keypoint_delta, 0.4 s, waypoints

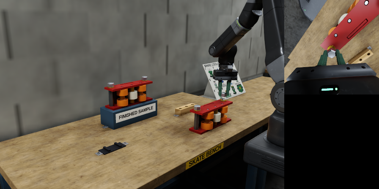R 419 358 1322, 0 100 0, -100 0 0, 28. Base. Camera 504, 0 26 96, 100 1 0

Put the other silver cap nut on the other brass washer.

R501502501471501499527501499 B500500500
